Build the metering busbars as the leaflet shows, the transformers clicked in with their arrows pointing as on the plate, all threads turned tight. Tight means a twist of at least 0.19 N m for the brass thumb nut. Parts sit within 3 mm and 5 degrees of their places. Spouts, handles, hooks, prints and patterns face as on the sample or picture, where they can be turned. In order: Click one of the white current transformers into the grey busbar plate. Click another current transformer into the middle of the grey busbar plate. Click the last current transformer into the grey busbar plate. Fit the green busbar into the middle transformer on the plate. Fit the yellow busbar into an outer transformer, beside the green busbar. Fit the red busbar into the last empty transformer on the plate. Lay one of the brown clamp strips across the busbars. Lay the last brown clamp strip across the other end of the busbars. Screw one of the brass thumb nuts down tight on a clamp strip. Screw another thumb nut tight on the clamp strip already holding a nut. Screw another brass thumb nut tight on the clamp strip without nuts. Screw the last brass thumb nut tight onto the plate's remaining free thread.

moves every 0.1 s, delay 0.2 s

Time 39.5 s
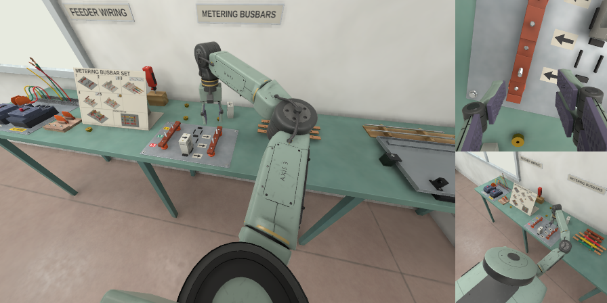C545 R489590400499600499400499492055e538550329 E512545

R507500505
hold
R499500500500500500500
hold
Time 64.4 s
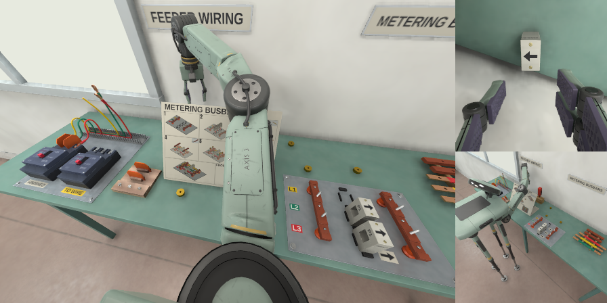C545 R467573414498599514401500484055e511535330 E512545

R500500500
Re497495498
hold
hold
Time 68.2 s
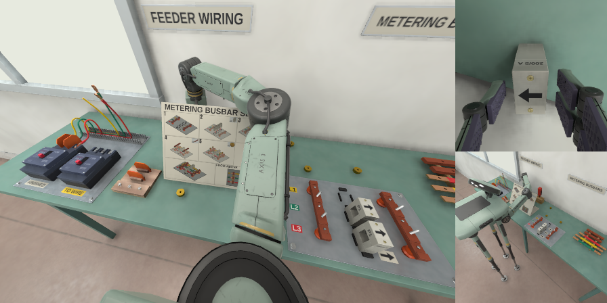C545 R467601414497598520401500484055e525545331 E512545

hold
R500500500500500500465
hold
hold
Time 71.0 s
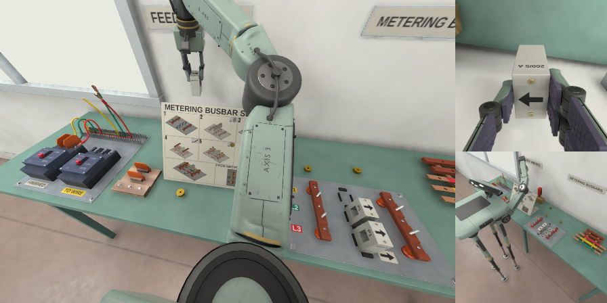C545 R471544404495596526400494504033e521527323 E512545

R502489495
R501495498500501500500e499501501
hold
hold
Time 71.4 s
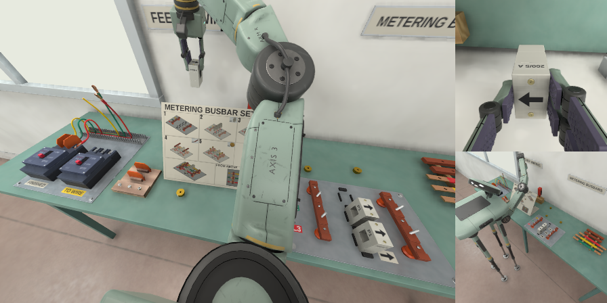C545 R473534400495596529401491512033e522523321 E512545

hold
hold
B500498500
B500496500
B499494500
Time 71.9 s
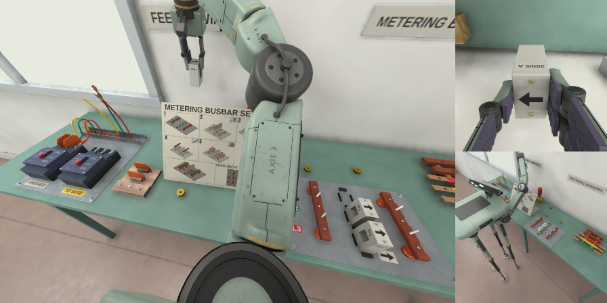C545 R473535400495596529401491512033e522523321 E512545

B499491500
B499488500
B499485500
B498482500
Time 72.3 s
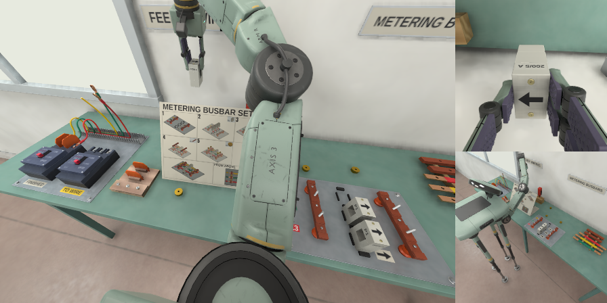C545 R473535400495596529401491512033e523523321 E512545

B498480500
B498478500
B498476500
B498473500
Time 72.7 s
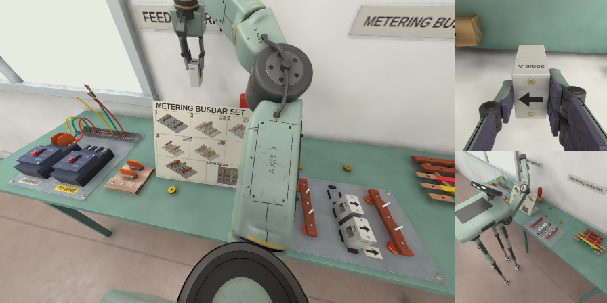C545 R473535400495596529401491512033e522523321 E512545

B498471500
B497469500
B497467500
B497465500
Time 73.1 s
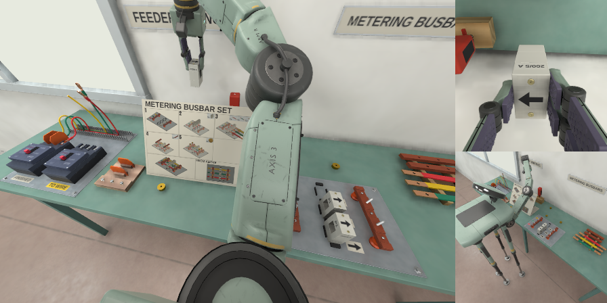C545 R473535400495596529401491512033e522523321 E512545

B497464500
B497462500
B496460500
B496458500
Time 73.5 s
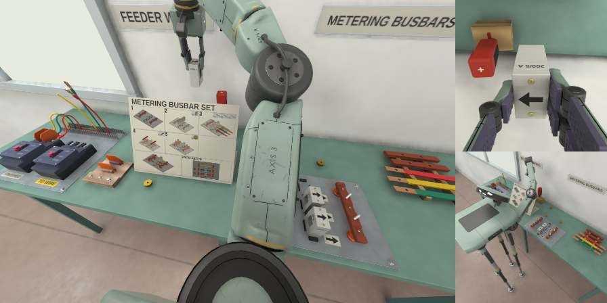C545 R473535400495596529401491512033e522523321 E512545

B496457499
B496457499
B496456500
B496455500
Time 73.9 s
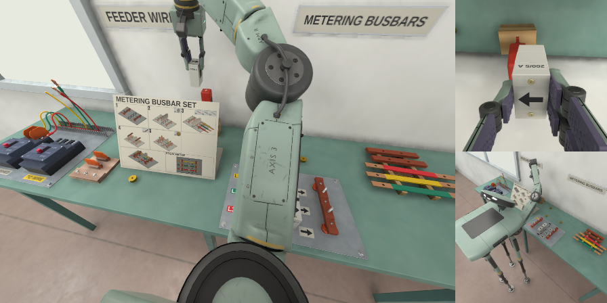C545 R473535400495596529401491512033e524523320 E512545

B496455500
B496455500
B496454500
B496453500
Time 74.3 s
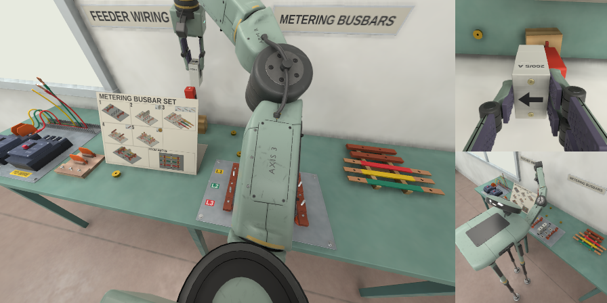C545 R473535400495596529401491512033e522523321 E512545

B496453500
B496453500
B496455500
B497456500
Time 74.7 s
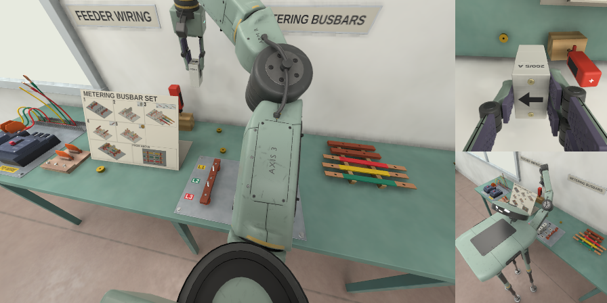C545 R473535400495596529401491512033e524523320 E512545

B497456500
B496457500
B496458500
B496459500
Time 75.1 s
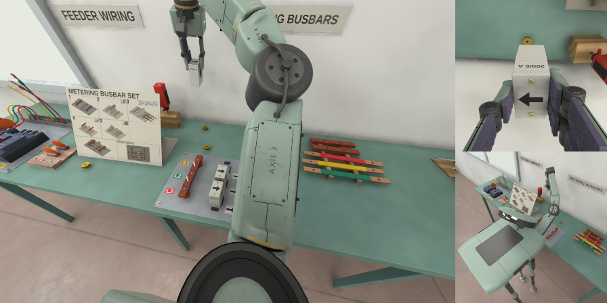C545 R473535400495596529401491512033e524523320 E512545

B497461500
B497462500
B497463500
B497465500
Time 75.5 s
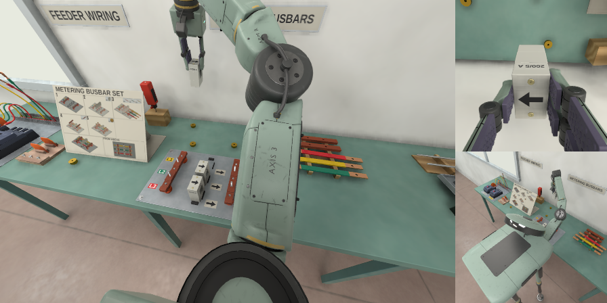C545 R473535400495596529401491512033e524523320 E512545

B497468499
B497470500
B497471500
B498474500
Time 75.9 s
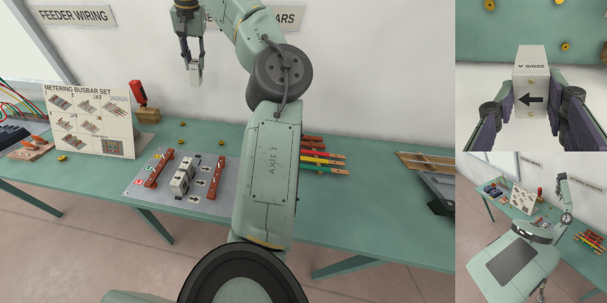C545 R473535400495596529401491512033e523523320 E512545

B498477500
B498479500
B498481500
B499483500
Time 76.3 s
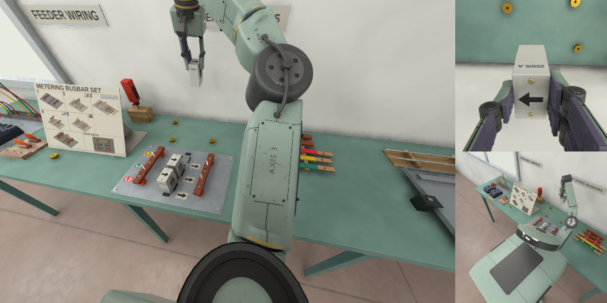C545 R473535400495596529401491512033e523523320 E512545

B499485500
B499488500
B499491500
B499494500
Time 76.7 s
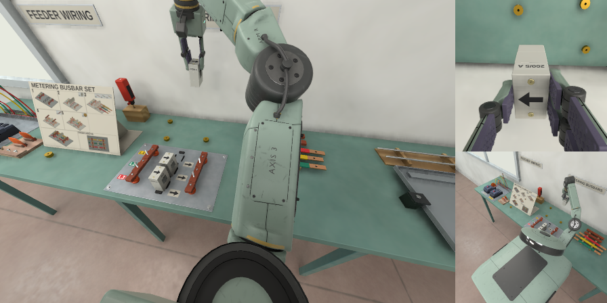C545 R473535400495596529401491512033e522523321 E512545

hold
hold
hold
R496504496
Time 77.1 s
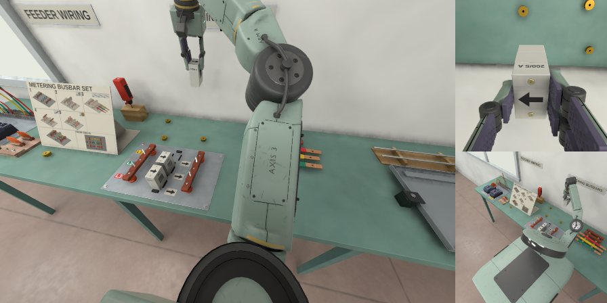C545 R473535400495596529401491512033e522523321 E512545

R492508490500501499500
R483516480499501497500
R475524472498502497500e507509504
R469531465498503496500e505514508
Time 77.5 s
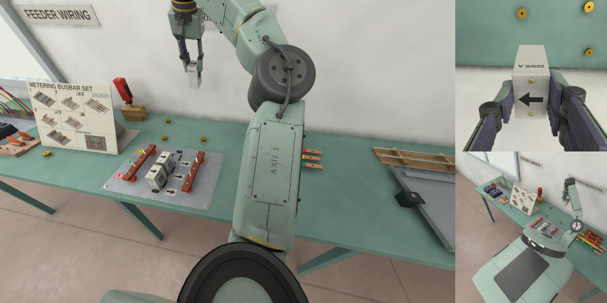C545 R470537397496596529401492513033e524524321 E512545

R467534463497503496500e500513508
R466538462497502496500
R469542464497502496500
R473548469498502496500
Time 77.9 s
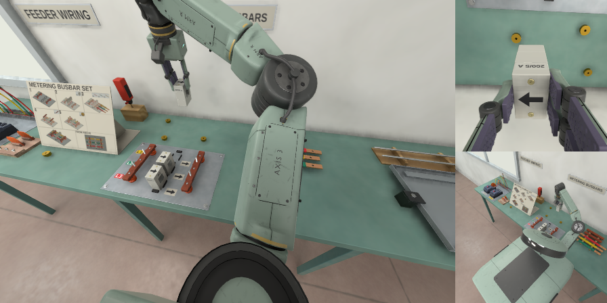C545 R459549385502596527401498516033e525528323 E512545

R477552475498502497500
R481557479498501498500
R486556485
R492552491499500500500
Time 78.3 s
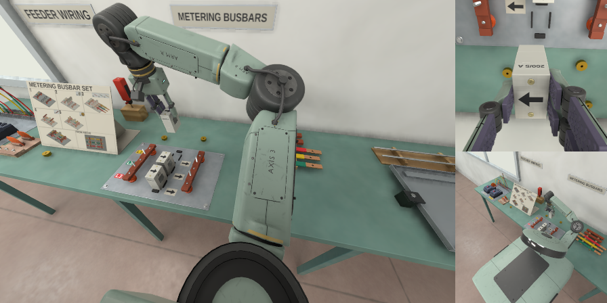C545 R446573370510597524402505520033e523535328 E512545

R496544495
R499530498
R500517499500500500500
R500507500
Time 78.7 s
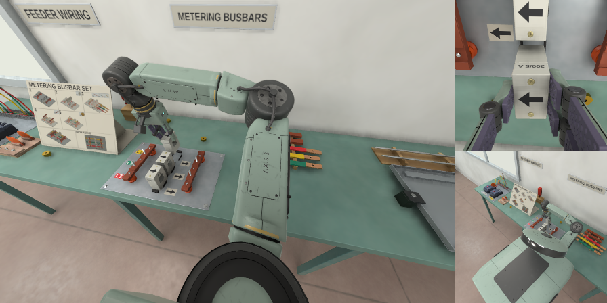C545 R442594366510597522402506520033e524543331 E512545

R499504500
hold
hold
hold
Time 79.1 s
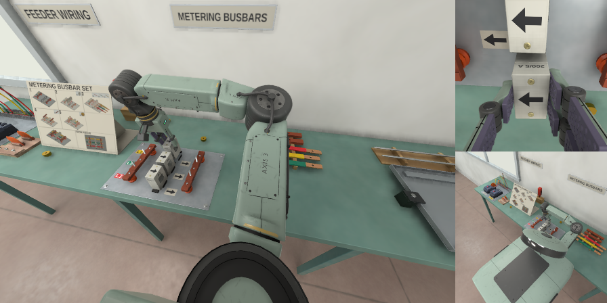C545 R442597366510597522402506520033e524544331 E512545

R501500499
R501503499
R501505500
R501506500
R500505500
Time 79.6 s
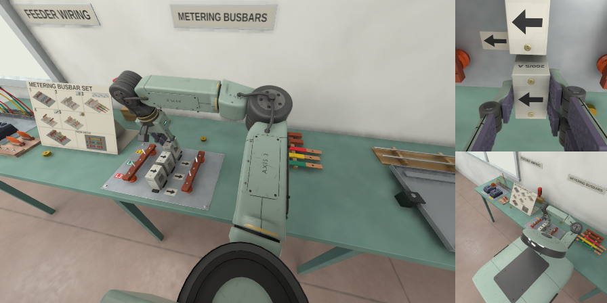C545 R442598366510597522402506520033e524544331 E512545

R499503499
R498500498
R499500499499501502500
R502500500498501503500
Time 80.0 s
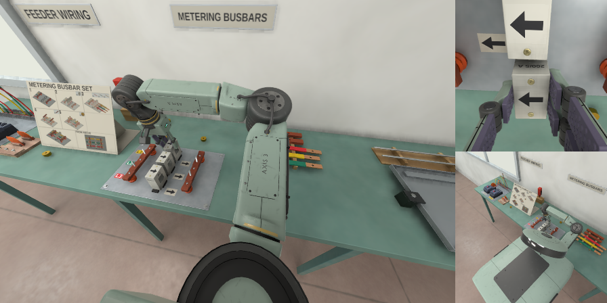C545 R442600366510597522402506520033e524545332 E512545

R503501501498500504500
R503502501499500504500
R502503501499500503500
R501503500
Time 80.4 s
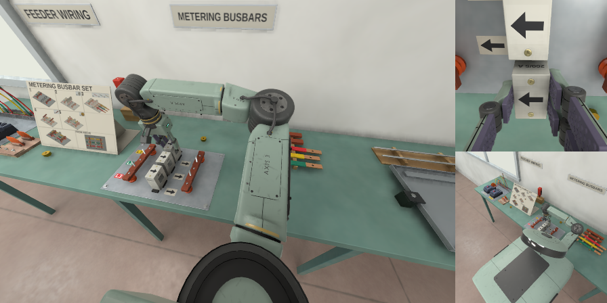C545 R443601366506598520402502521033e527547331 E512545

R500504500
R500505500
R500507500
R500509500
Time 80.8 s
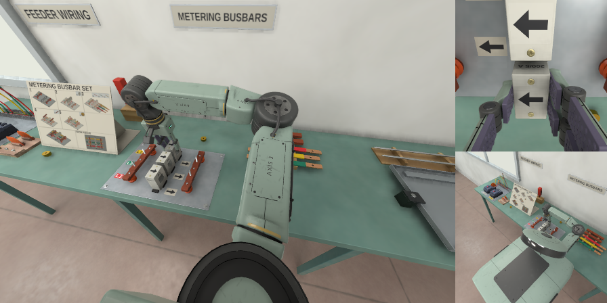C545 R443602367504598520402500521033e528548332 E512545

R500511500
R500513501
R500515501
R500516500
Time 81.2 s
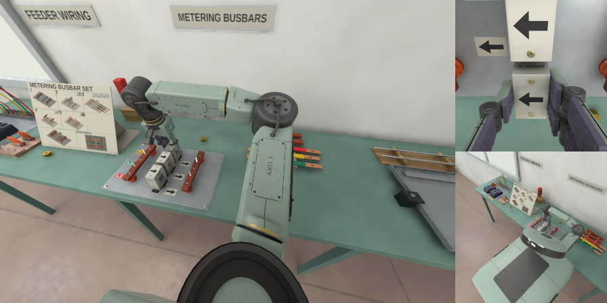C545 R443602367504598521402500520033e528548332 E512545

R500518500
R500501501500500500500
hold
hold
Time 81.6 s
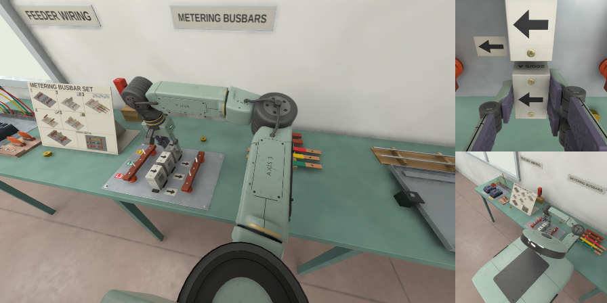C545 R443602367504598520402500520033e528548332 E512545

hold
hold
hold
R500500499499500500500
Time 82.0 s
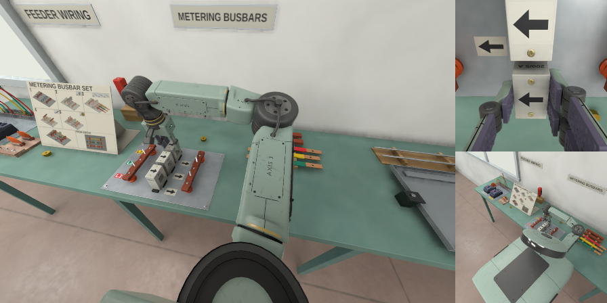C545 R444602367504598520402500520033e528547331 E512545

R500499499
hold
hold
hold
R500499500499500500512
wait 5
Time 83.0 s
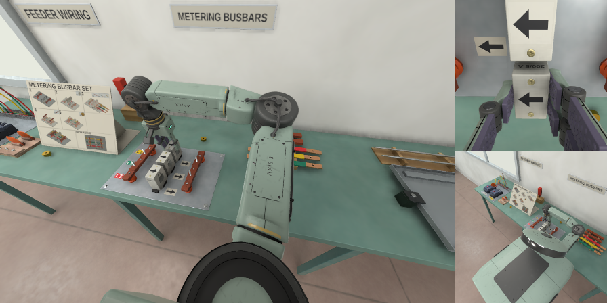C545 R444602366504598520402500520033e528547331 E512545

hold
R500501500500500500500
hold
hold
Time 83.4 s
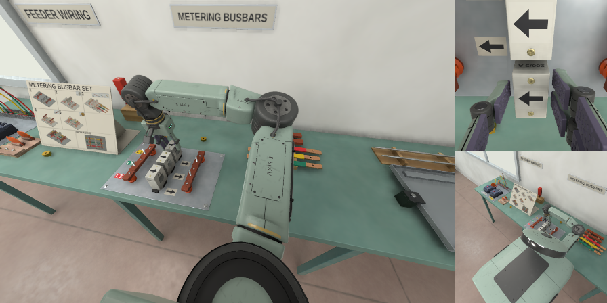C545 R444601366504598520402500520045e528547331 E512545

hold
R500493500
R501484500
R505472499500501500500
R512466498499504500487
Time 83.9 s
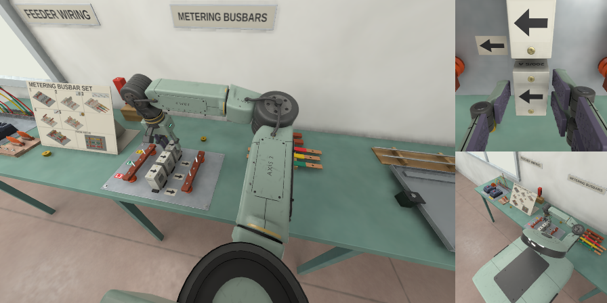C545 R444598366504598520402500520045e528546331 E512545

R528469497499510500500
R545480496498516500500
R558490495497521501500
R564497493497523502500
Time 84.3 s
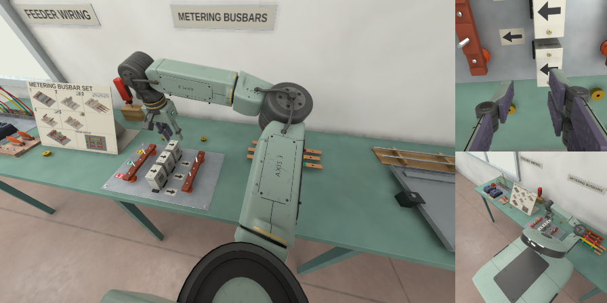C545 R452587365506598519405500530034e532541328 E512545

R566500493497523501500
R566501493497523501500
R564501493497524502500
R564501494497523502500
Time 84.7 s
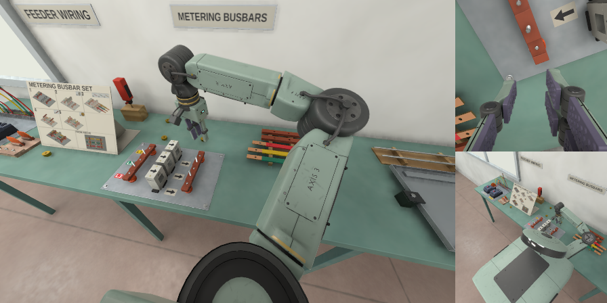C545 R483585362509599511423499563032e557540313 E512545

R564501494497523501500
R566500494498524502500
R564500493498523502500
R565500493498523502500
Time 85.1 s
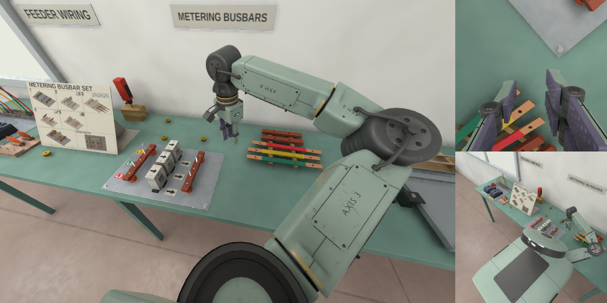C545 R511585359508600505449499586032e573542298 E512545

R565500494499523502500
R563501494499523502500
R563503494499523502500
R563507494499523502500
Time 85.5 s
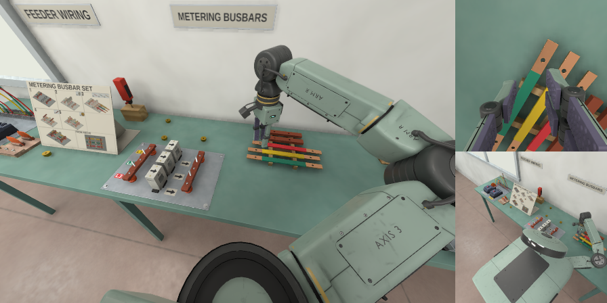C545 R535585357505600502477500597032e581544285 E512545

R560517494500521502500
R554527495500519502500
R538535496500513501500
R522538498501508500500
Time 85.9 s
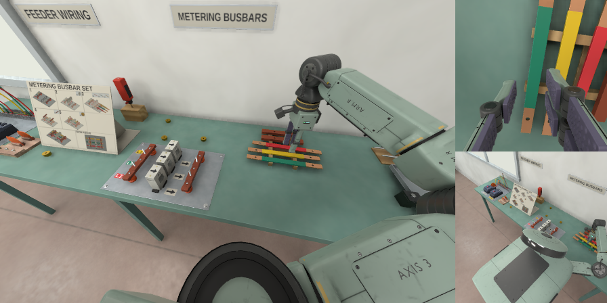C545 R562591354501600500510500599032e587548271 E512545

R509531499501504500500
R502519500
R500509500
hold
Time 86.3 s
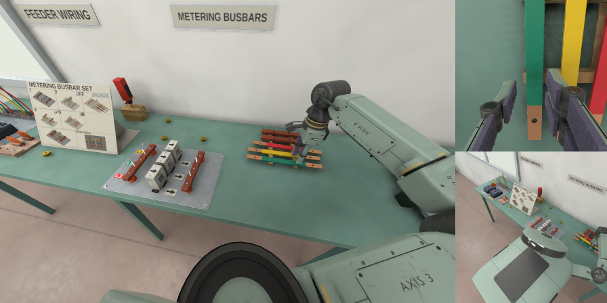C545 R571605353500600500522500598032e591557266 E512545

hold
hold
R499507503
R498513505500499500500
R498514504
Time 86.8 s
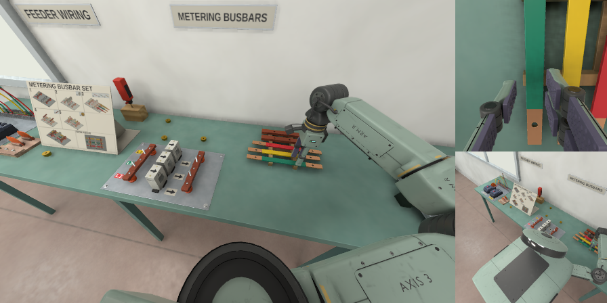C545 R571606353500600500521500598032e591557266 E512545

R499511501
hold
R500502500
hold
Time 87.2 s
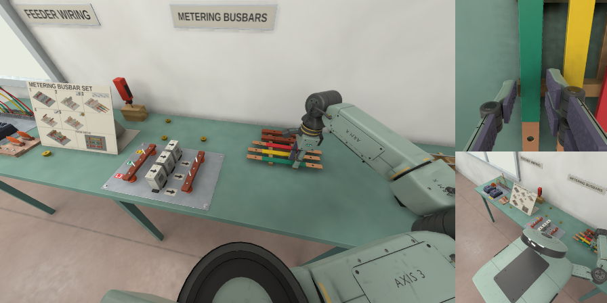C545 R570612354500600500520500598032e591560267 E512545

R500500500500500500478
hold
hold
hold
hold
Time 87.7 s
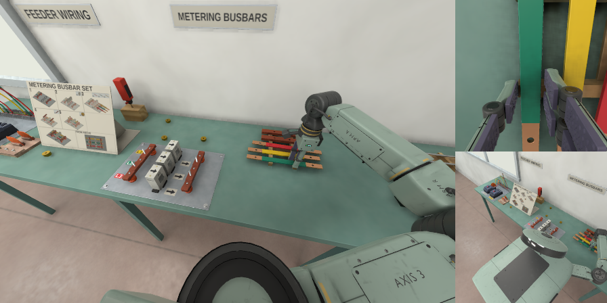C545 R570612354500600500520500598025e591560267 E512545

hold
hold
hold
hold
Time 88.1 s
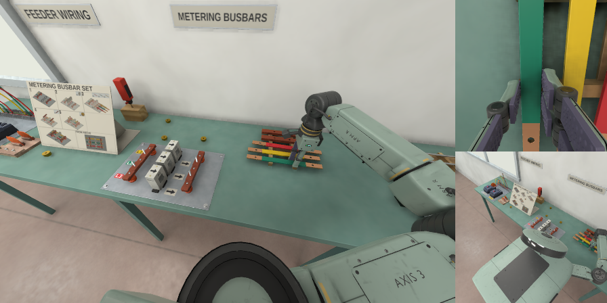C545 R570612354500600500520500598022e591560267 E512545

hold
hold
hold
R500493500
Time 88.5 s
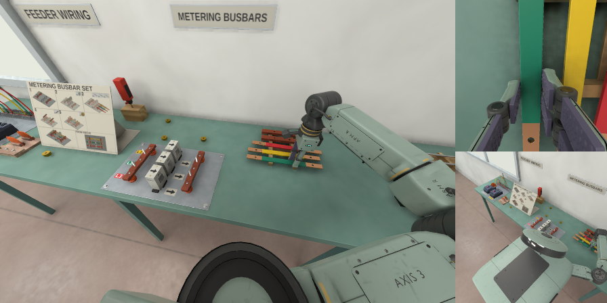C545 R570612354500600500520500598021e591560267 E512545

R499484500
R495469499500500500500
R488457497
R474453494
R460455492
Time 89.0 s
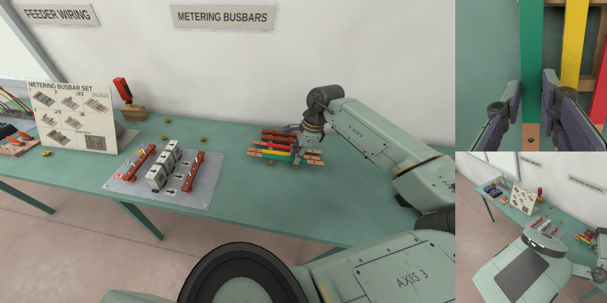C545 R569605354500600500520500598021e591556267 E512545

R449465489
R444477487
R440486487
R437492487
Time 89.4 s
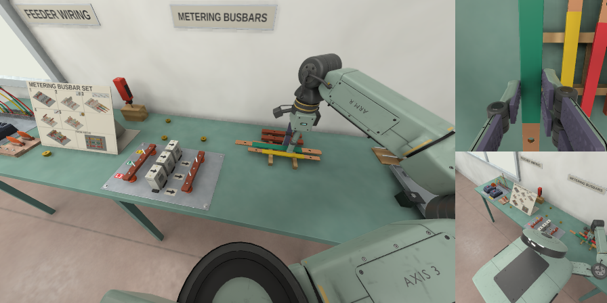C545 R551586350501600500520500598021e586544270 E512545

R436496486
R438499486
R438503487
R439509487e486504535
